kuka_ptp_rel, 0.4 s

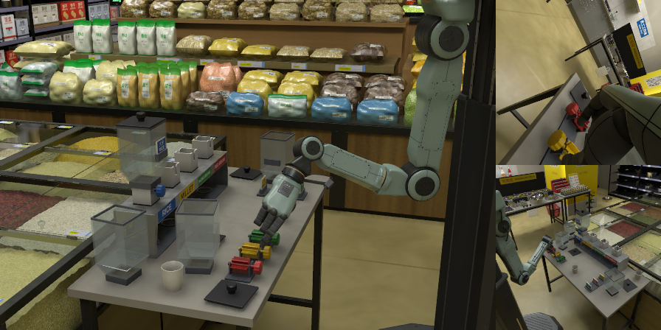R joints 9 -1 116 25 -79 -71, 565 -1 804, 35 -24 -91, 56 83 0, 35, tips 20 19 149, 20 94 150, 8 53 90, -14 48 80. Torso joints 604. Base. Camera 1031 1436 1512, -26 -91 -32, -96 28 -1

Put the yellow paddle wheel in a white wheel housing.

PTP_REL {A1 0.06, A2 -1.28, A3 -3.22, A4 0.72, A5 3.89, A6 -2.61}
GRIP(29.9)
SET_thumb({thumb_x -0.1, thumb_y 4.8, thumb_z 0.0})
SET_index({index_x 0.8, index_y -5.3, index_z 0.0})
